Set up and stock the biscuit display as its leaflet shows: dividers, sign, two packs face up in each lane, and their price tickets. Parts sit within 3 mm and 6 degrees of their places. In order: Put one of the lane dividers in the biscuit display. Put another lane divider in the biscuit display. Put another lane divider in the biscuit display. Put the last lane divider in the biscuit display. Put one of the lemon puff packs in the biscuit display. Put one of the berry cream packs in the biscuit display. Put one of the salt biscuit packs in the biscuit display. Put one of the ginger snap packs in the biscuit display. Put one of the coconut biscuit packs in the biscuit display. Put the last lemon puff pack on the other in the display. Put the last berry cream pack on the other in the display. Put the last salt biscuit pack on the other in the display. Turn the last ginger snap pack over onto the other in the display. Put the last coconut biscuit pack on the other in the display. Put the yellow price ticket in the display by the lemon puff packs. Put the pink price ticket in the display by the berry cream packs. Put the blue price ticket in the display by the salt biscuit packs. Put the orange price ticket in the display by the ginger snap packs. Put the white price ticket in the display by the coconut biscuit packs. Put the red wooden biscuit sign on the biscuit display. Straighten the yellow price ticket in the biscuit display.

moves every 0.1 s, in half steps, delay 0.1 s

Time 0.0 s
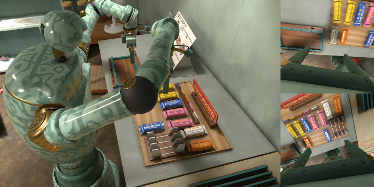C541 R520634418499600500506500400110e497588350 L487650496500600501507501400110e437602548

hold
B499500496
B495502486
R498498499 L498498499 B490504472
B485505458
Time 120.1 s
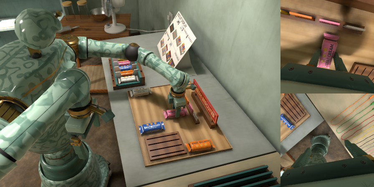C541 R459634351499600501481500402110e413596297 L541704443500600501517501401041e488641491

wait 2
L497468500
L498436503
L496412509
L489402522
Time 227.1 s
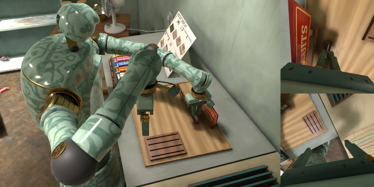C541 R502634370499600500496500400110e465596310 L565699435504600502402505481015e512640486

L500508500
hold
hold
hold
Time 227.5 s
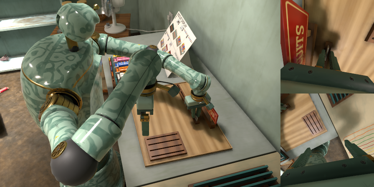C541 R502634370499600500496500400110e465596310 L565701435505600502402505481015e511641485

L499498502500500500485
hold
hold
hold
hold
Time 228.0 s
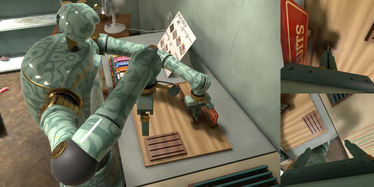C541 R502634370499600500496500400110e465596310 L565701435505600502402505481003e511641485

hold
L498470499
L497438500
L486414505502500501500
L470408510505500504500
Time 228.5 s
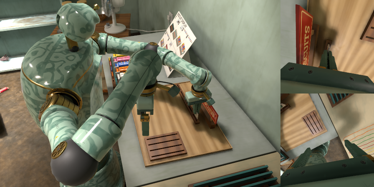C541 R502634370499600500496500400110e465596310 L564693435505600502402505481003e512638487

L443424520506500505500
L414450528508500506500e503458567
L397474538508500506500e499464572
L390492540508500509500
